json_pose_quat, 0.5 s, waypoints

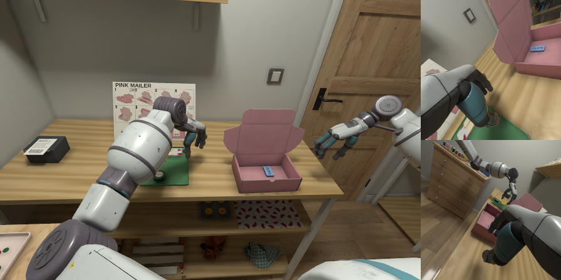R 717 -212 152, 0 17 -98, -1 98 17, 50, tips 21 23 153, 30 93 155, 6 93 155. L 795 328 120, 1 1 -100, -82 58 0, 64, tips 21 -16 153, 30 -100 155, 6 -100 155. Base. Camera 89 338 649, 82 -9 -56, -7 -100 6
{"right": {"position": [0.717, -0.212, 0.152], "rotation": [0.003, -0.004, 0.996, 0.087], "gripper": 0.050, "thumb": [0.021, 0.023, 0.153], "index": [0.030, 0.093, 0.155], "middle": [0.006, 0.093, 0.155]}, "left": {"position": [0.795, 0.328, 0.120], "rotation": [0.009, -0.459, 0.889, 0.003], "gripper": 0.064, "thumb": [0.021, -0.016, 0.153], "index": [0.030, -0.100, 0.155], "middle": [0.006, -0.100, 0.155]}, "base": [0.000, 0.000, 0.000]}

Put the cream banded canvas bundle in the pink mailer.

{"right": {"thumb": [0.021, 0.022, 0.153]}, "left": {"position": [0.898, 0.435, 0.088], "rotation": [0.000, -0.674, 0.739, 0.001], "thumb": [0.021, -0.015, 0.153]}}
